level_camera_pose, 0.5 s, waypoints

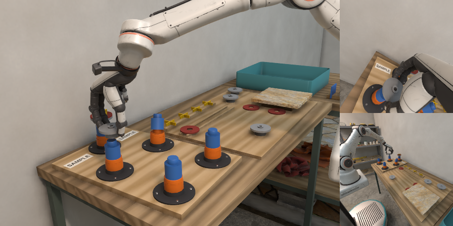R -187 364 923, 1 100 1, -68 0 73, 66, tips 22 20 177, 34 108 178, 9 107 178, -14 60 80, -31 60 72. Base. Camera 1355, -1 34 94, 100 4 0
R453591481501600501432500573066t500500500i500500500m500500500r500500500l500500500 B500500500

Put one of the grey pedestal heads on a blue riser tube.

R452593481500600500432500573052t500508499i499496499m500496499l501500500
